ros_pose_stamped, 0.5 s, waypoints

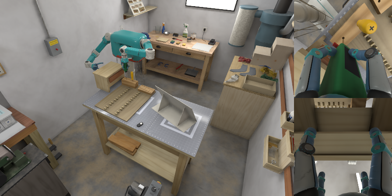R 413 -145 1131, 2 100 1, -70 1 71, 126, tips 0 -73 123, 73 0 123, 0 73 124, -73 0 123. L 338 178 1198, -1 0 -100, -3 100 0, 35, tips 0 24 121, 25 0 121, 0 -25 121, -23 0 121. Base. Camera 1655 1222 2123, -67 -39 -63, -50 86 0
right_pose: {position: {x: 0.4132, y: -0.1453, z: 1.1309}, orientation: {x: -0.260, y: 0.653, z: 0.655, w: 0.278}}
right_gripper: {position: 0.1261}
right_thumb: {thumb_x: 0.0000, thumb_y: -0.0730, thumb_z: 0.1234}
right_index: {index_x: 0.0728, index_y: 0.0000, index_z: 0.1234}
right_middle: {middle_x: 0.0000, middle_y: 0.0727, middle_z: 0.1235}
right_ring: {ring_x: -0.0731, ring_y: 0.0000, ring_z: 0.1235}
left_pose: {position: {x: 0.3378, y: 0.1778, z: 1.1983}, orientation: {x: 0.013, y: -1.000, z: 0.002, w: 0.005}}
left_gripper: {position: 0.0351}
left_thumb: {thumb_x: 0.0000, thumb_y: 0.0240, thumb_z: 0.1212}
left_index: {index_x: 0.0250, index_y: 0.0000, index_z: 0.1215}
left_middle: {middle_x: 0.0000, middle_y: -0.0245, middle_z: 0.1212}
left_ring: {ring_x: -0.0235, ring_y: 0.0000, ring_z: 0.1207}
base: {forward: 0.0000, left: 0.0000, turn_left: 0.000}

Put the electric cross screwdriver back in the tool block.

right_pose: {position: {x: 0.4132, y: -0.1454, z: 1.1309}, orientation: {x: -0.260, y: 0.653, z: 0.655, w: 0.278}}
right_thumb: {thumb_x: 0.0000, thumb_y: -0.0729, thumb_z: 0.1234}
right_index: {index_x: 0.0728, index_y: 0.0000, index_z: 0.1235}
right_middle: {middle_x: 0.0000, middle_y: 0.0726, middle_z: 0.1236}
right_ring: {ring_x: -0.0723, ring_y: 0.0000, ring_z: 0.1237}
left_pose: {position: {x: 0.3377, y: 0.1792, z: 1.1901}, orientation: {x: 0.013, y: -1.000, z: 0.002, w: 0.005}}
left_gripper: {position: 0.0202}
left_thumb: {thumb_x: 0.0000, thumb_y: -0.0060, thumb_z: 0.1022}
left_index: {index_x: -0.0154, index_y: 0.0000, index_z: 0.0901}
left_middle: {middle_x: 0.0000, middle_y: 0.0155, middle_z: 0.0912}
left_ring: {ring_x: 0.0156, ring_y: -0.0010, ring_z: 0.0916}
base: {forward: 0.0002, left: 0.0000, turn_left: 0.000}
